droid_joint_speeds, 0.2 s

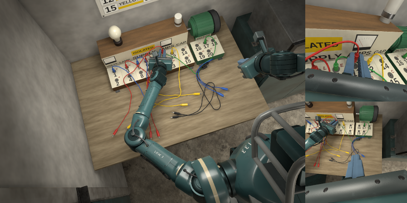R joints 149 26 -105 109 -67 75 63, 400 -41 1260, 53 8 -84, 26 -96 7, 0. L joints 69 38 -82 75 -146 21 47, 711 166 956, 84 -35 -41, -38 -92 1, 11. Torso joints 411. Base. Camera 80 329 2051, 34 -3 -94, -30 -95 -8

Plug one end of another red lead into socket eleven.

[0.00, 0.00, 0.00, 0.00, 0.00, 0.00, 0.00, 1.00, -0.07, -0.03, 0.06, 0.00, -0.10, 0.02, 0.03, 1.00, 0.000, 0.000, 0.000, 0.00]
